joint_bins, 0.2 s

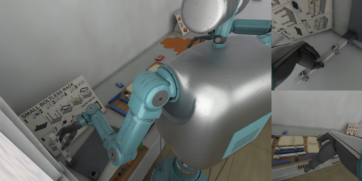R joints 57 91 -54 133 69 -50 67, 411 -301 354, 8 39 -92, 99 -15 2, 96, tips 15 -12 123, 21 106 124, 4 106 125. L joints 0 24 9 93 -51 -93 -2, 260 614 171, -72 66 -21, -69 -71 14, 15, tips 16 -27 127, 21 -58 124, 4 -56 123. Torso joints 406. Base. Camera -265 425 835, 70 -30 -65, -44 -89 -6

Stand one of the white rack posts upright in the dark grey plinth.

128 128 128 128 128 128 128 255 128 128 128 128 128 128 128 128 128 128 128 128 128 128 128 128 114 125 151 127 127 115 129 129 116 128 128 128 128 128
